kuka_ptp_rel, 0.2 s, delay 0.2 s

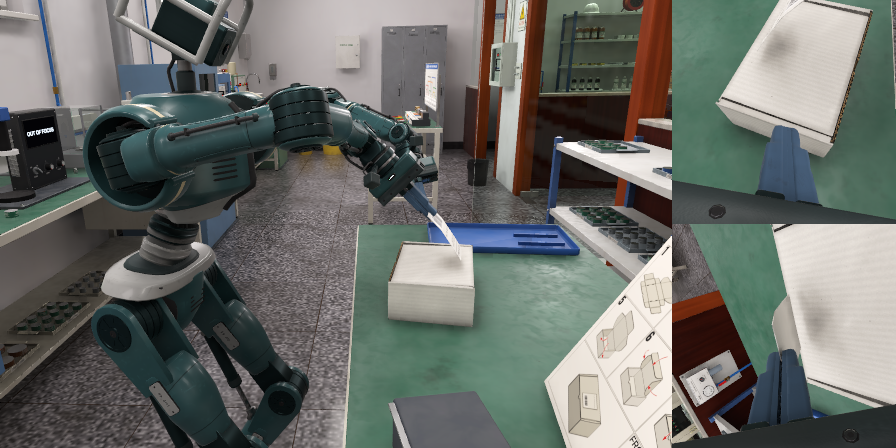R joints 104 5 -103 98 -124 79 9, 519 61 190, 71 3 -71, -71 -1 -71, 0. L joints 110 68 -121 107 126 -38 -64, 491 221 157, 32 -65 -69, -95 -24 -22, 0. Torso joints 360. Base. Camera 598 -956 478, -25 92 -30, 97 26 -2

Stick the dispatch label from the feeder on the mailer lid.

R: PTP_REL {A1 -1.32, A2 -0.18, A3 -0.34, A4 0.37, A5 -0.98, A6 0.55, A7 0.57}
R: GRIP(0.4)
L: PTP_REL {A1 -0.18, A2 -0.07, A3 -0.02, A4 -0.08, A5 0.04, A6 0.13, A7 -0.14}
L: GRIP(0.2)
SET_torso({t1 1.1})
